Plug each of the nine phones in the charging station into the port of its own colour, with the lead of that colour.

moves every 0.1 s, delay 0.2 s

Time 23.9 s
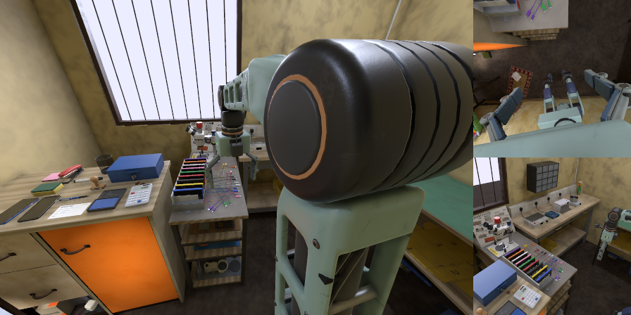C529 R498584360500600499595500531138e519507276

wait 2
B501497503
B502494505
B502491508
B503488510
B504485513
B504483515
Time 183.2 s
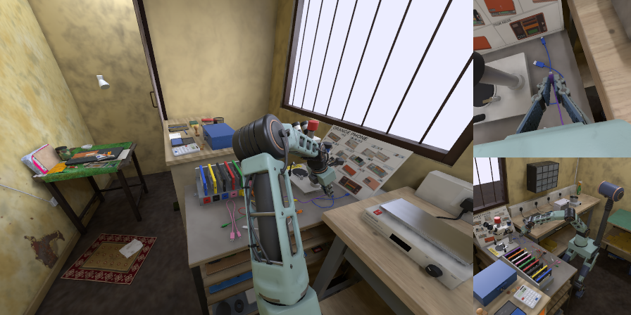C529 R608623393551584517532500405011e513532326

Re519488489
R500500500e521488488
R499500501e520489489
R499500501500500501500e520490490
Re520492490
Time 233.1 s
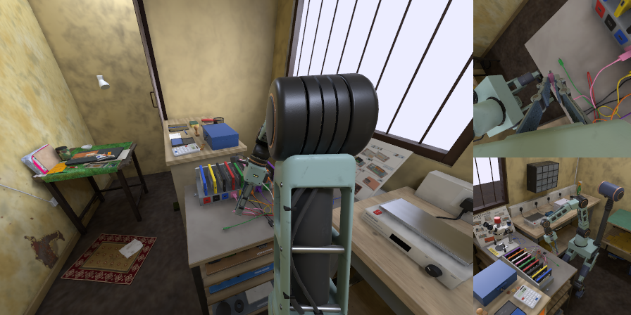C529 R506609356464590474507531595012e521512294

R531501542484540505500
R524509545486538509500
R518516548487535512500
R513518547488531513500
R508517544490525512500e517531534
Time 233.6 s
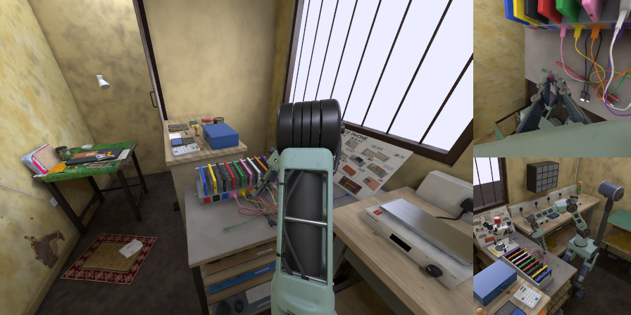C529 R523608379436576485561562549012e531524317

R504514539493520511500
R500511531496513508500
R498507522498507504500
R497504513500503501500
R498501507
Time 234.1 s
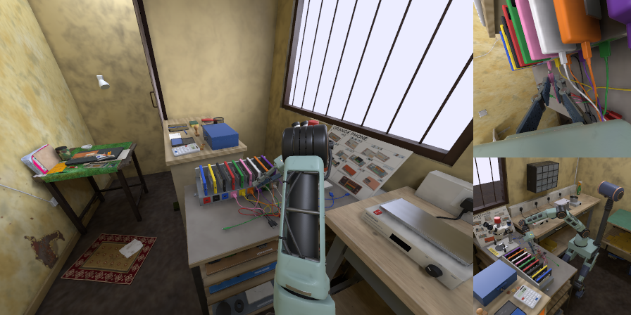C529 R525615398422563497561577521012e538537330

R499501504
hold
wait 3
R499500501
R498500503
R498500505
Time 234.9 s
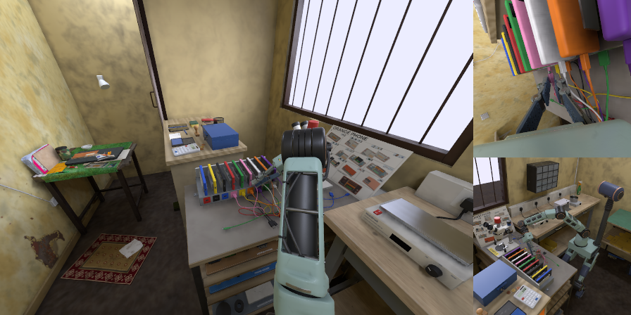C529 R524615400422563499561577521012e538538331

R498500506
R498500506
R498500505
R498501504
R498500504
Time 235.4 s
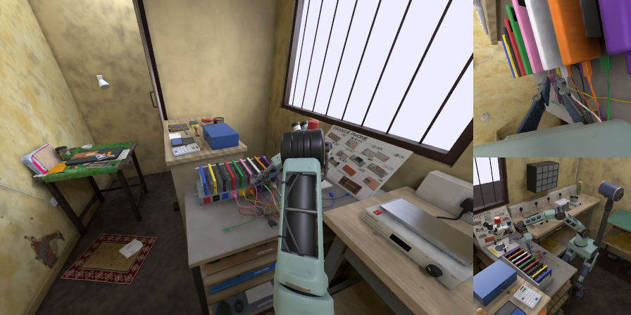C529 R523615403422563498561576521012e538540333

hold
hold
hold
R499500504
R498500506
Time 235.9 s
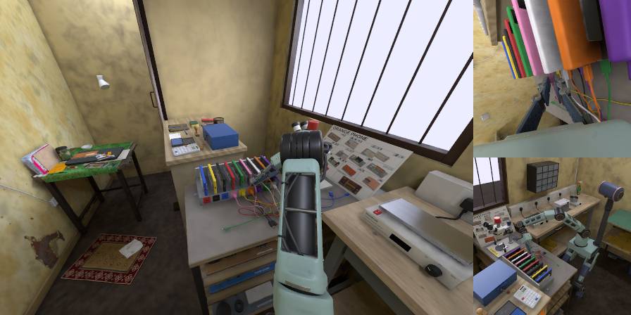C529 R523615403422563498561576521012e538541333

R498500507
R498500507
R497500507
hold
hold
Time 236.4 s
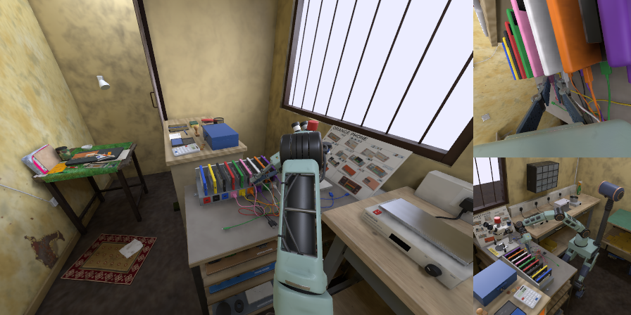C529 R523615405422563498561577520012e538542334

R498500505
R499500503501500501510
R500500502
R501500500
R504499500
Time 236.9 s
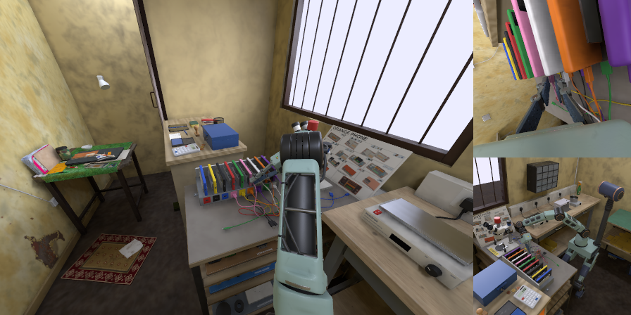C529 R523615404422562498561577520021e539541334

R510494499
R520486497
R528479495501499500495
R528477491502497500500
R524479484504495499500
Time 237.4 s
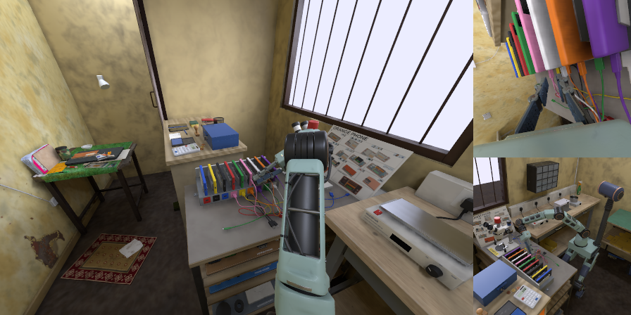C529 R531609403422562498561577521021e542540332

R511486470509490498500
R496495456514485497500e485468473
R482502448519480496500
R474505445521475495500
R466506446524470494500
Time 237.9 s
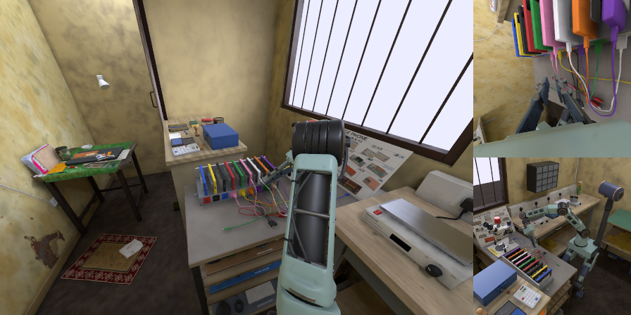C529 R534604385425566496556567549017e539528320

R459506450526466493500
R453506457527463494500
R449506465527461494500
R447511477526461495500
R450516488523463496500
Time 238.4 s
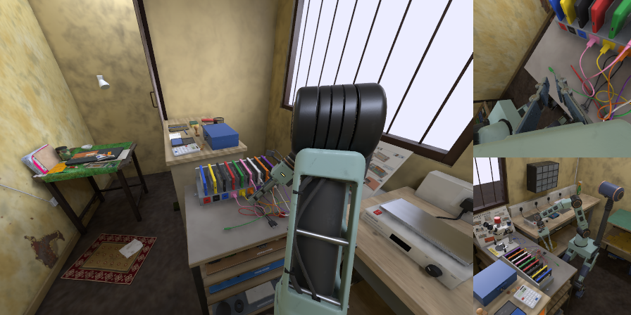C529 R511607360438577488514525596017e528512296

R463526497516473497500
R477532501509484498500
R489529501504492500500
R496521501
R500511500
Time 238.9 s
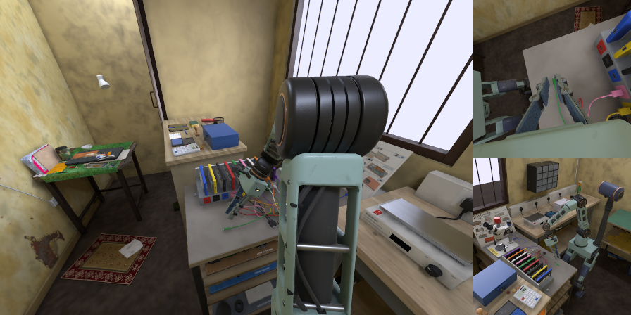C529 R494619357448584485472500596017e524512295

hold
hold
hold
hold
R500503500501502496500
R501506499502504491500
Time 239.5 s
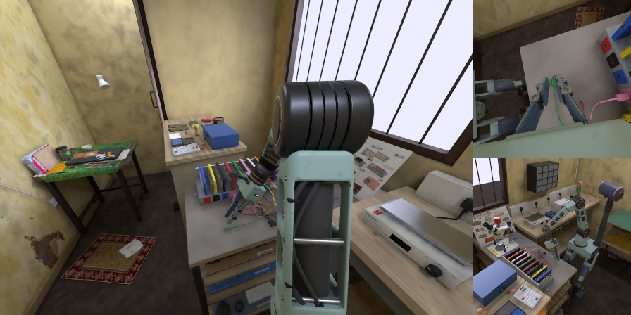C529 R494623358447584485471500596017e524513298

R501511497503506485500
R501515497504507481500
R500517498504506482500
R499516499504505487500
R499514499502503493500
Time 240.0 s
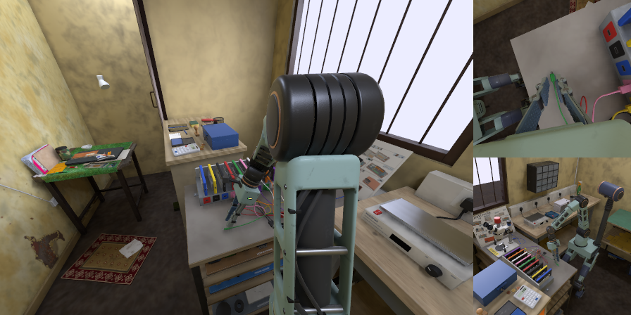C529 R494629357468594493480501598017e519511291

R498512498
R498510500
R499507500
hold
R500501500500500500483
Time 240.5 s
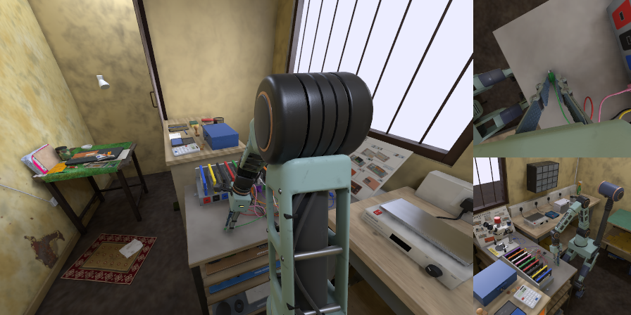C529 R493636356476597496484500599017e518511293

hold
hold
hold
hold
hold
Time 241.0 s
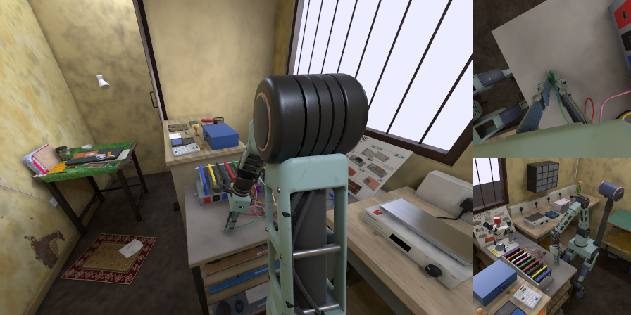C529 R493636356476597496484500599012e517511293

hold
hold
R500496499
R501491499500501500500
R505481499500504500500
R510472500500508499500
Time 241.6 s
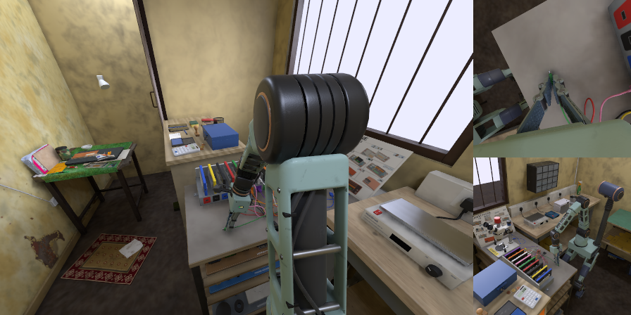C529 R493635356476597496484500599006e518511291

R516464501499515498500
R521459504498523497500
R526458510498532496500
R526463516498538496500
R523471526499542497500
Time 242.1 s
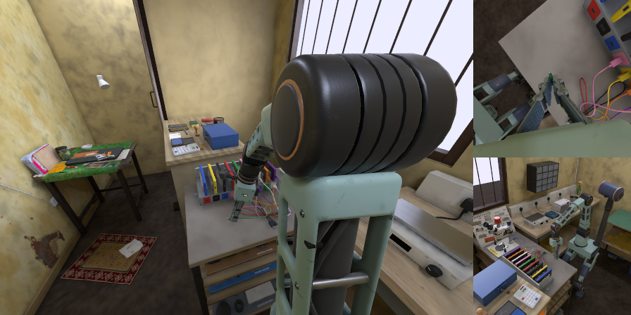C529 R502617357479598502513501599006e522507278

R518479535500543497500
R512489544502542499500
R506497548504537500500
R502504548504530502500
R500508543504524503500
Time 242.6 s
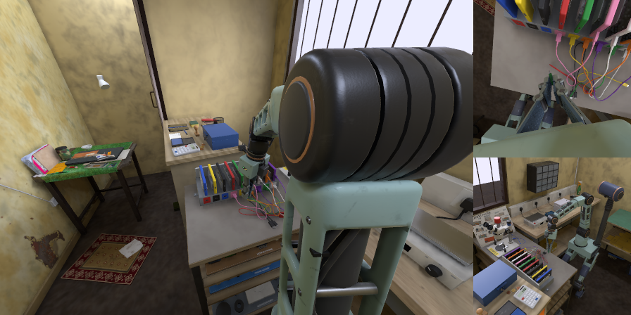C529 R512605375489598514579500562006e520509284

R499512536504517502500
R498514527503511501500
R497515517502505501500
R498513509
R499509504
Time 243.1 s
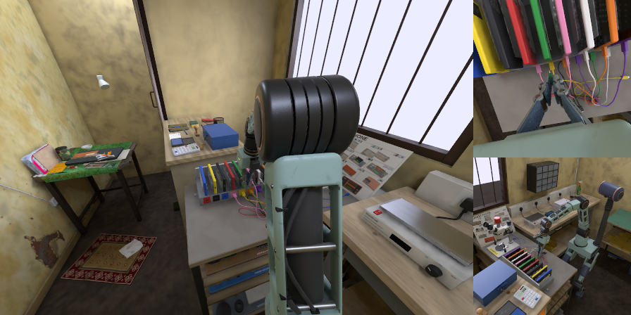C529 R512610394493597522595500532006e517513297

R499506501
hold
R500500500
hold
hold
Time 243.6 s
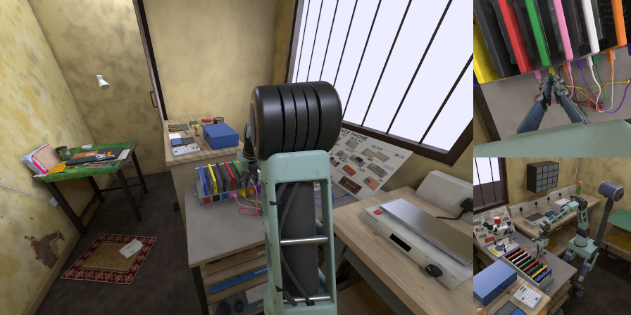C529 R511614396493597523595500532006e516514299

hold
R499500502
R499500504
R498500505
R498500505
R498500505
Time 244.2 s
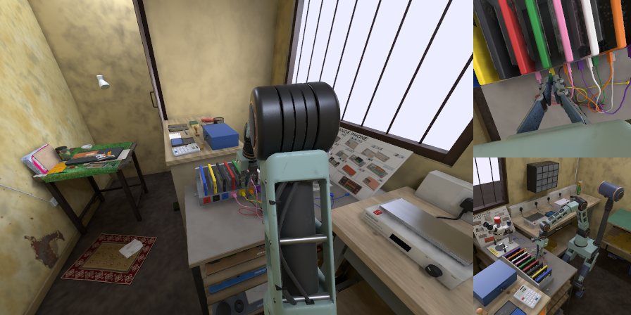C529 R511613397493597523595500532006e516514300

R498500505
R498499506
R498499507
hold
hold
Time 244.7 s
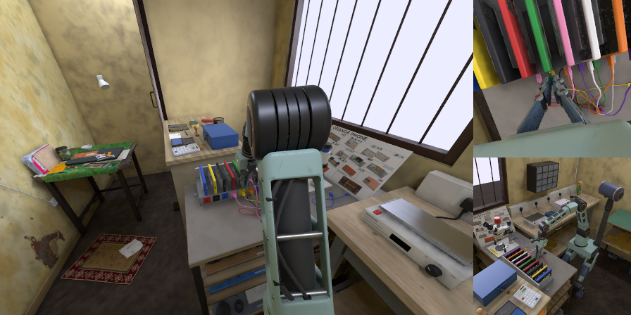C529 R510614399493597521595500532006e515515302

hold
hold
R498498505
R498498506
R498499506
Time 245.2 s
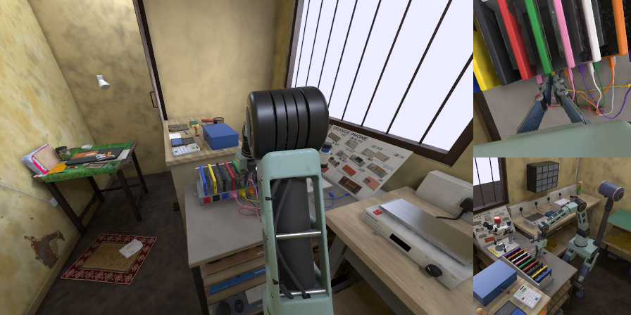C529 R510614399493597521595500532006e515516303

hold
hold
R499499504
R499499503502500500510
R500499501
R501500497
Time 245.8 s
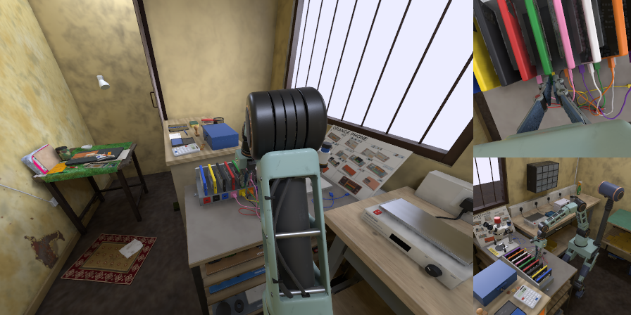C529 R510613400493597522595500532010e515516303

R502497496
R502492496
R502482493
R503472489500501501504
R505465487499503501500
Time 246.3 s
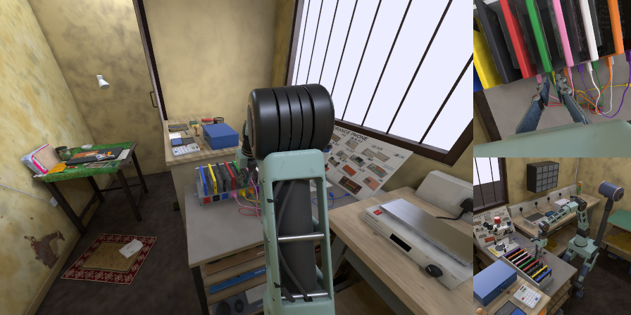C529 R510610398493597523595500531016e516514299

R506465487498507501500
R508475486496518502500
R510488484494530504500
R512499483492541505500
R514506481491547505500
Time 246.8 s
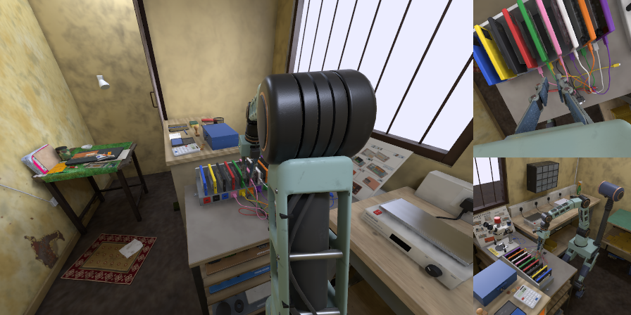C529 R514595390495598520600505504020e518511291

R514510480491549504500
R515511480491550503500
R515510481492551501500
R515510481493552500500
R515510481493552499500
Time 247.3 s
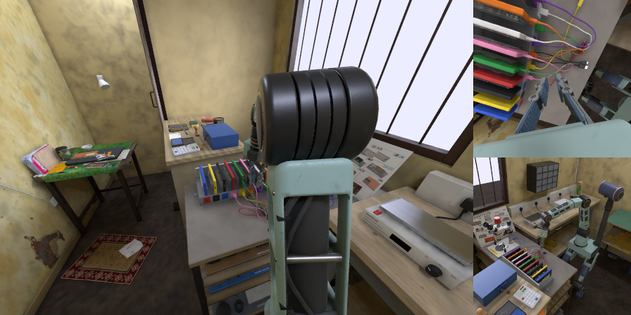C529 R522600379500600506564505423020e517511290

R515510480493551498500
R515509481494551496500
R514508480495551494500
R515508481495551493500
R515508481495550492500e491503506
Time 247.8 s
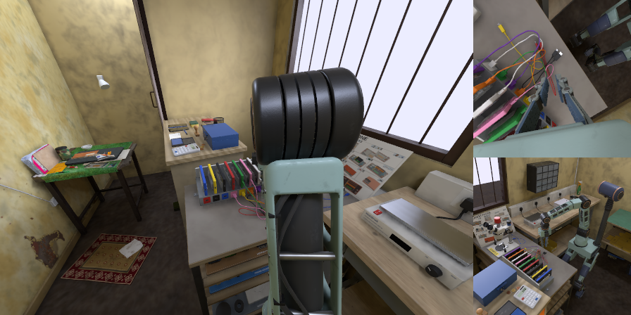C529 R530605369505600492472494404020e515511291

R514512482496548491500
R512516483497544491500
R510523487497535492500
R507528492498523495500
R503525496499511497500
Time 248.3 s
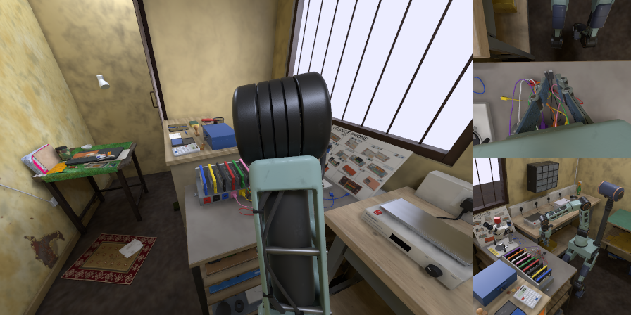C529 R537613360508597479410498457020e511513296

R502517498
R500509500
hold
hold
hold
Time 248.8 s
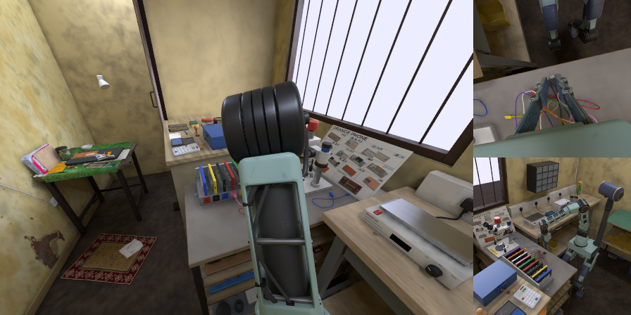C529 R538621359508597477406500466020e509515299

hold
R499507502500498500503
R498515504500496500500
R498522505500495500500
R499524504500494500500
R500521502
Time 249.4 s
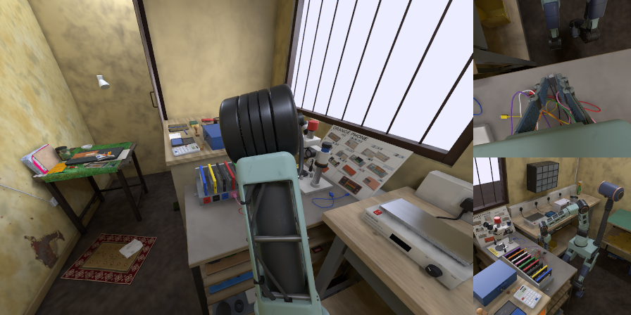C529 R537627360509597478408500461023e507517303

R500515499
R501510498
R501506498
R501503500
hold
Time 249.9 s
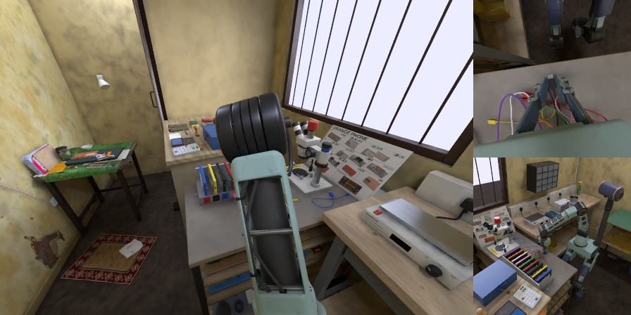C529 R537634360510597478409500458023e506519306

hold
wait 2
R501502500500500500519
R503503501
R504503502
R505502502
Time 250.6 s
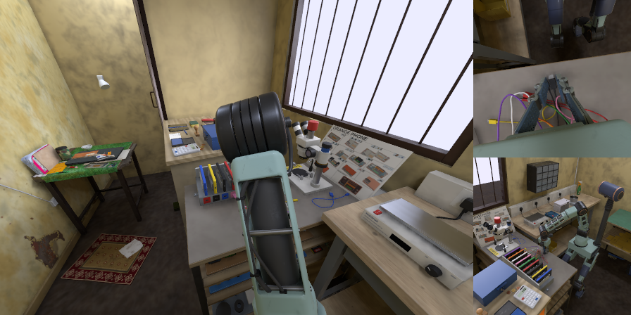C529 R538634361510597479409500458028e506519306

R504500502
R502499501500500500478
R499495500
R496492500
R494491500
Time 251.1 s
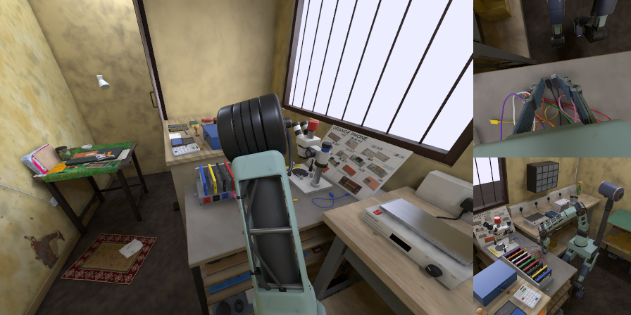C529 R539634361510597478409500458035e507519306

R494493500
R496496500
R498499500
hold
hold
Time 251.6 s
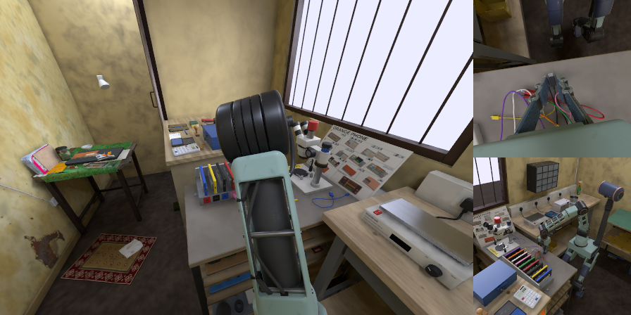C529 R537631361510597479409500458021e506518305

hold
R499501499500500500525
R497501498
R496502498
R496502498499500500500
R496505497
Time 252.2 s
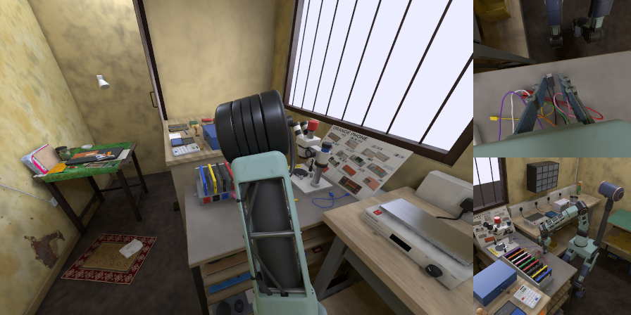C529 R536631360510597479409500458043e506518304

R498507498
R500507498
R501506499
hold
hold
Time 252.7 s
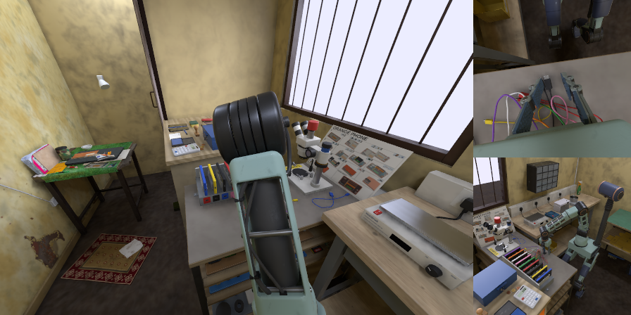C529 R535634359510597478409500458046e505518305

hold
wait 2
R502503501
R504503502500500501500
R507503503
R508503504
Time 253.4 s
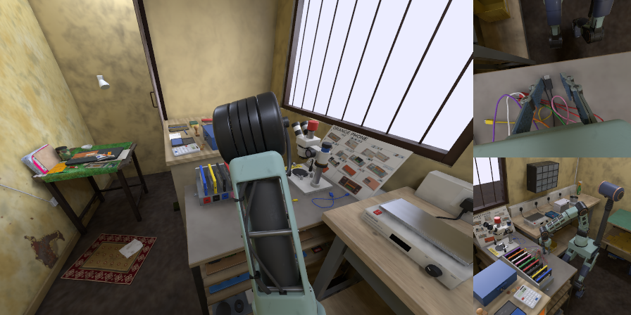C529 R536634360510597478409500458045e506519306

R508502505
R508501505
R506500504
R503498502
R500493500
